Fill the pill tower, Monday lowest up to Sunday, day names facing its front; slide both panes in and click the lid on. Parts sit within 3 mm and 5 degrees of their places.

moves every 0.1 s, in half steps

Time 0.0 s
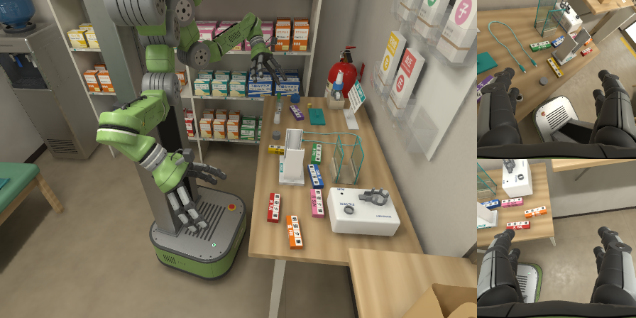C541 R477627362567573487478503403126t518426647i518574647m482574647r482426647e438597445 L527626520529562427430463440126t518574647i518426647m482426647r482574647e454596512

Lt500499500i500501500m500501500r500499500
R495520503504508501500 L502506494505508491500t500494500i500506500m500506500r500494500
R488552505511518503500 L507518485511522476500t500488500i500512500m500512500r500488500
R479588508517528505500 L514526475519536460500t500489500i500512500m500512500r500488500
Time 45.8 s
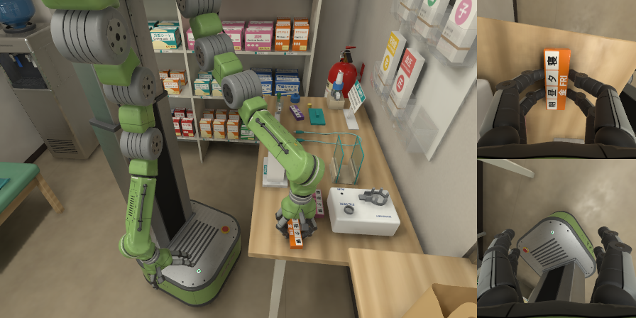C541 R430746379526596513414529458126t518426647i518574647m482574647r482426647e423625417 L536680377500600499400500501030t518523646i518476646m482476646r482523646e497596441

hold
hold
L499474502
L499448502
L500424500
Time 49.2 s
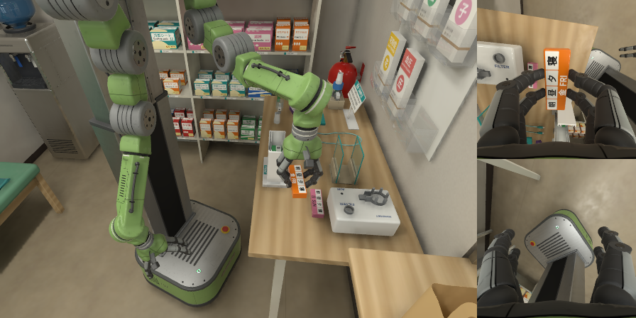C541 R430724379526596513414529458126t518426647i518574647m482574647r482426647e423602417 L534635390500600499400500503030t518523646i518476646m482476646r482523646e491574455

L482498641502506501500
L483500639502506501500e449528599
L483500639502506501500e446524596
L485502638502506501500e444518589
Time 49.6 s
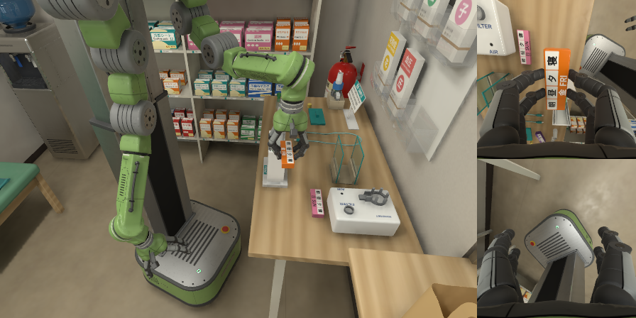C541 R430724379526596513414529458126t518426647i518574647m482574647r482426647e423603417 L531635418501600499400501507030t518523646i518476646m482476646r482523646e480580477

L484504635e440512582
L485512612504504501500
L488522582
L494522548502502501500
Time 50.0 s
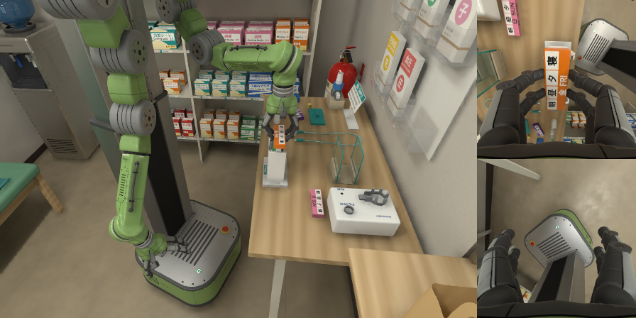C541 R430724379526596513414529458126t518426647i518574647m482574647r482426647e423602417 L528637441500600499401500510030t518523646i518476646m482476646r482523646e469582490

hold
hold
hold
hold
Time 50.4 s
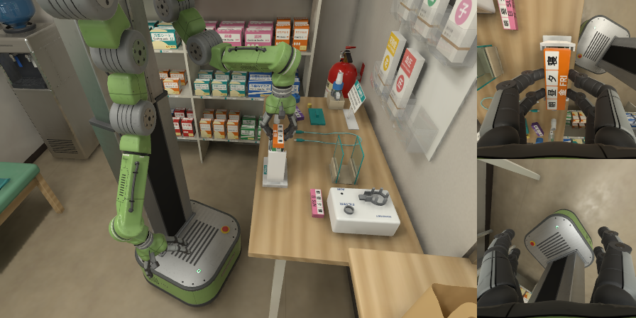C541 R430724379526596513414529458126t518426647i518574647m482574647r482426647e423602417 L528639443500600500401500510030t518523646i518476646m482476646r482523646e468583491

hold
L498506501
L498512501499500502500
L499512502
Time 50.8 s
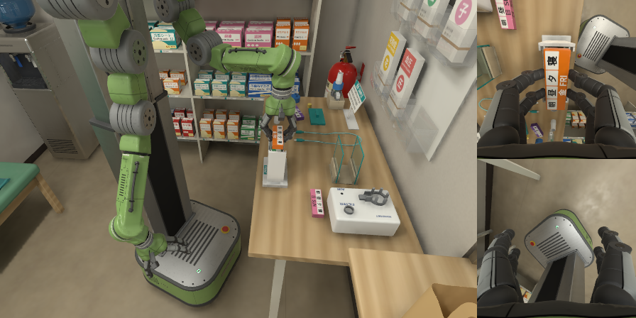C541 R430724379526596513414529458126t518426647i518574647m482574647r482426647e423602417 L528641444499600500401499510030t518523646i518476646m482476646r482523646e468583491

L499508502
L499512502
L500520500
L500530500
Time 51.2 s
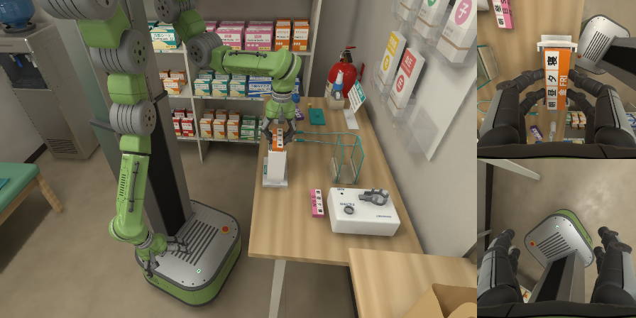C541 R430724379526596513414529458126t518426647i518574647m482574647r482426647e423602417 L528644444499600500401499510030t518523646i518476646m482476646r482523646e468584491

L500540500
L498552501
L499556502
L499548502
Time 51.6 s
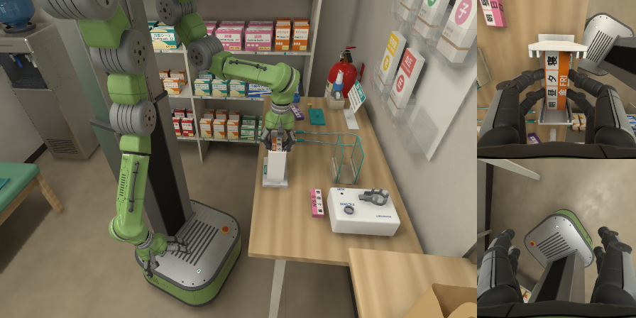C541 R430724379526596513414529458126t518426647i518574647m482574647r482426647e423602417 L528655444499600500401499510030t518523646i518476646m482476646r482523646e468588491

L499532502t500489496i500517494m500517494r500483494
L498516501t500496499i500506499m500506499r500494499
L498506501t500501500i500499500m500499500r500501500
Lt500501500m500499500r500501500
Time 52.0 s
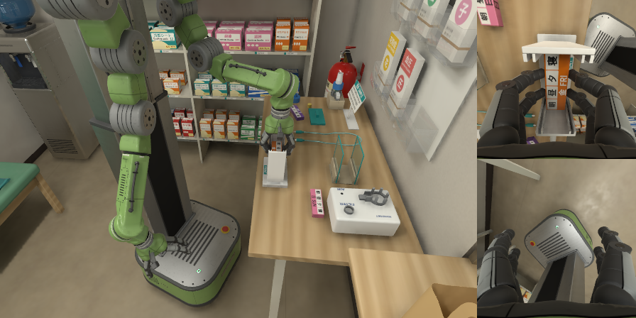C541 R430724379526596513414529458126t518426647i518574647m482574647r482426647e423602417 L528658444499600500401499510033t518524646i518475646m482475646r482524647e468589491

Lt500502500i500498500m500498500r500501500
Lt500502500i500498500m500498500r500502500
Lt500503500i500497500m500497500r500503500
L500500500t500502500i500498500m500498500
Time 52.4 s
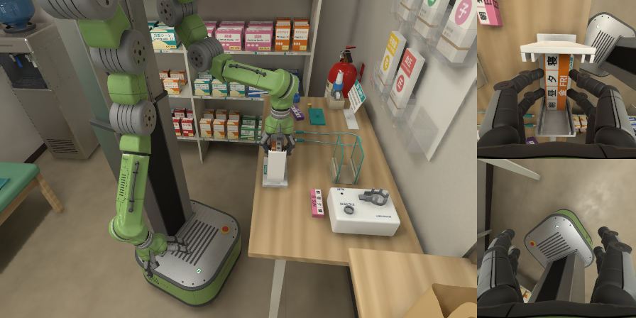C541 R430724379526596513414529458126t518426647i518574647m482574647r482426647e423602417 L528658444499600500401499510037t518526646i518473646m482473646r482526647e468589491

Lr500503500
L500480500t500501500
L500446500t500501500
L502416501
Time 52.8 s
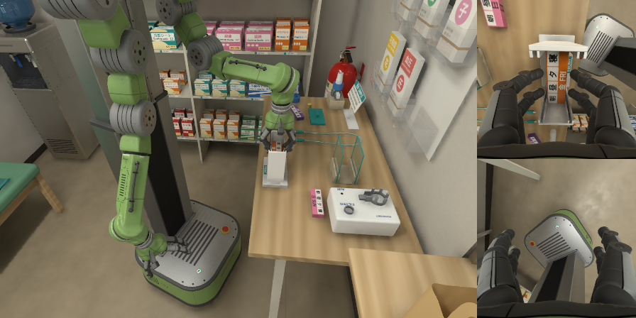C541 R430724379526596513414529458126t518426647i518574647m482574647r482426647e423602417 L528651444499600500401499510040t518528646i518472646m482472646r482529647e468588492

L505402504i500499500
L530410511499498498500t500502500i500498500m500498500r500502500
L569432521494496492500e528488483
Re501502504 L604458528492494485500e539506481
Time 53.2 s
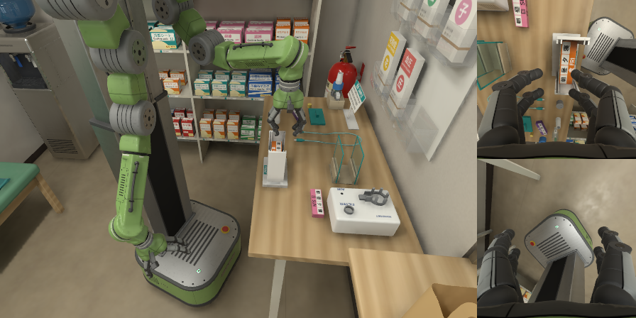C541 R430724379526596513414529458126t518426647i518574647m482574647r482426647e423603417 L537635446503600497400504508044t518530646i518470646m482470646r482530647e470583490

L624480531490492478500
L624492546490492472500
L611498567490492464500
L594500591492492458500
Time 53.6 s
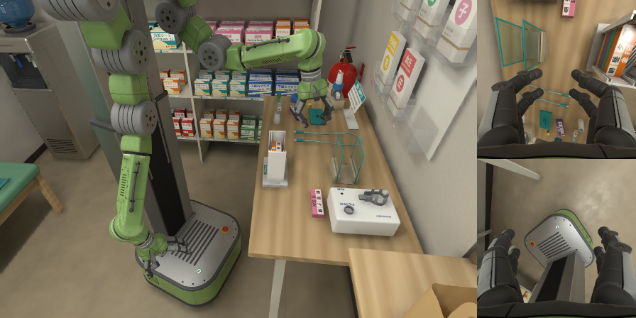C541 R431724379526596513414529458126t518426647i518574647m482574647r482426647e423603417 L562633457523597490403524502044t518530646i518470646m482470646r482531647e476586489

L576502609497492453500
L561500621501490454500
L550502626507490456500
L541502632511488464500
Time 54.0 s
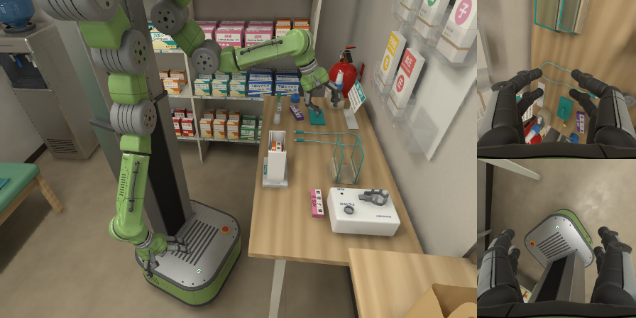C541 R430724380526596513414529458126t518426647i518574647m482574647r482426647e423603417 L575633481551586493414551497044t518530646i518470646m482470646r482531647e469592493

L530502635514488473500
L519500636517486484500
L507500636518486495500
L496500637514486508500
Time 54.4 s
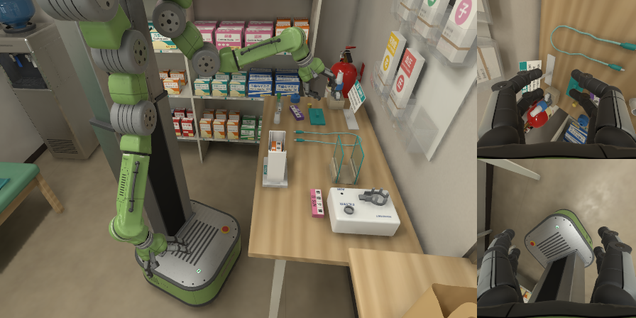C541 R430724379526596513414529458126t518426647i518574647m482574647r482426647e423603417 L579633509557582507419558495044t518530646i518470646m482470646r482531647e467594493

L487504638511486524500
L481512632504486541500
L476524620494486553500
L465544602487488557500
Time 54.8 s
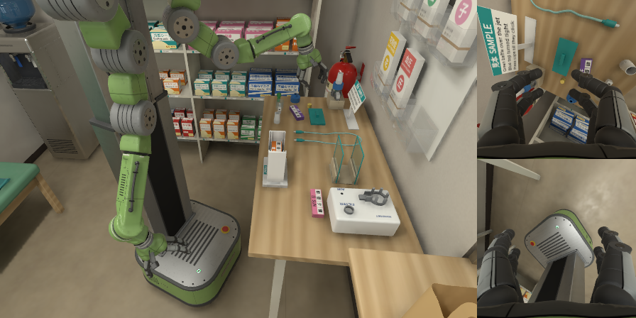C541 R430724379526596513414529458126t518426647i518574647m482574647r482426647e423603417 L575636533536593511408537488044t518530646i518470646m482470646r482531647e482590499

L449568579483490557500
R500500500 L446592553484492547500
L460610530488496532500
L477608514493498517500
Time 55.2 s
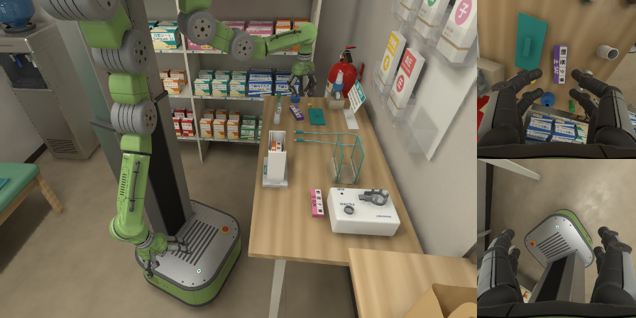C541 R431724380526596513414529458126t518426647i518574647m482574647r482426647e423603417 L565658545501600500402501481044t518530646i518470646m482470646r482531647e495587508

L488586505
L496554501
L499524498
hold
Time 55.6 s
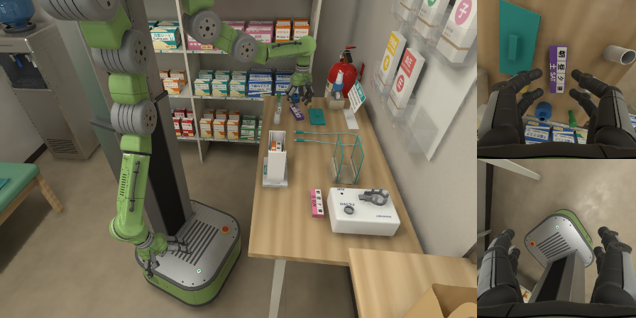C541 R431724380526596513414529458126t518426647i518574647m482574647r482426647e423603417 L564667546500600500402500481044t518530646i518470646m482470646r482531647e497589510

hold
L498498499500500500500
hold
hold
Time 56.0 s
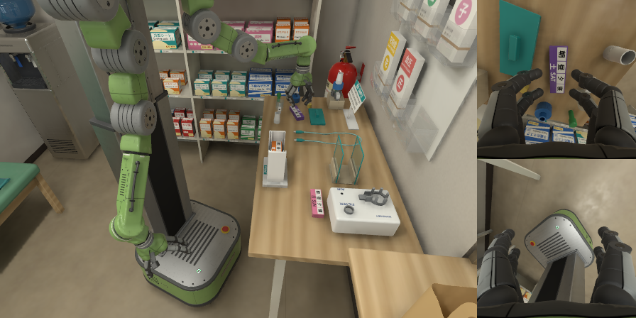C541 R430724380526596513414529458126t518426647i518574647m482574647r482426647e423603417 L564667546500600500402500481044t518530646i518470646m482470646r482531647e498589510

L496526499t500499500i500502500m500502500r500497500
L496550499t500494499i500508498m500508498r500491498
L494560498t500499500i500502500m500502500r500497500
L498550499t500494499i500508498m500508498r500492498
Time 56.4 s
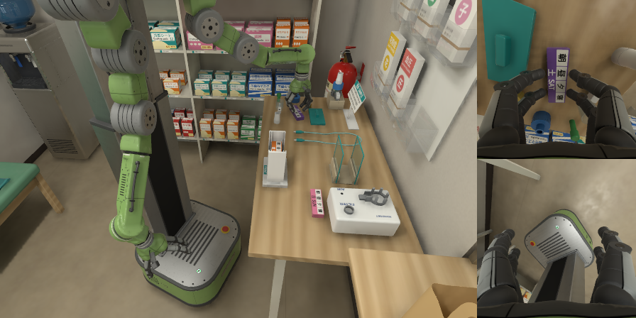C541 R430724380526596513414529458126t518426647i518574647m482574647r482426647e423603417 L564677545500600500402500481037t518527646i518474646m482474646r482525646e499591511

L498534501t500498501i500502501m500502501r500498501
L498514499t500497501i500503501m500503501r500496501
Lt500499500i500501500m500502500r500497500
Lt500493498i500511497m500511497r500488496
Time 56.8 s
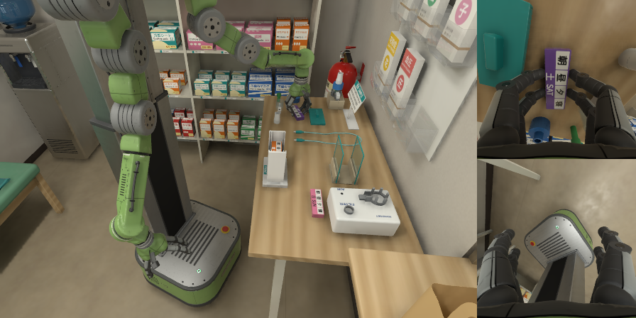C541 R430724380526596513414529458126t518426647i518574647m482574647r482426647e423603417 L564680545500600500402500481034t518525647i518475646m482475646r482524647e500591511

L498500499t500487495i500520493m500520493r500480492
Lt500486495i500522492m500522492r500478492
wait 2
L499498498r500479492
hold
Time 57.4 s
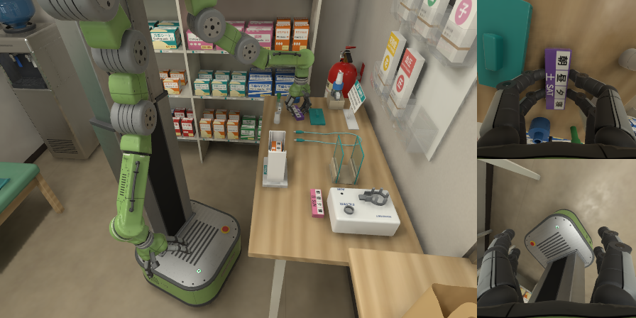C541 R430724380526596513414529458126t518426647i518574647m482574647r482426647e423603417 L564680545500600500402500481030t518524646i518477646m482477646r482523646e500591511

hold
hold
L498462499
L498424499
L497388497500502500500e479486487
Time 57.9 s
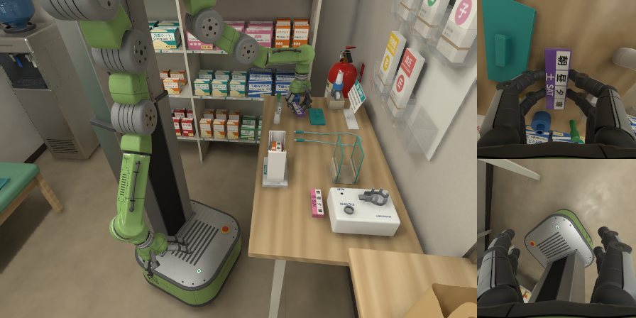C541 R431724380526596513414529458126t518426647i518574647m482574647r482426647e423603417 L564673545500600500402500481030t518524646i518477646m482477646r482523646e498590510

L495372490500508500500e481484488
L494362477500522500500
L491368462499540502500
L487388440499562502500
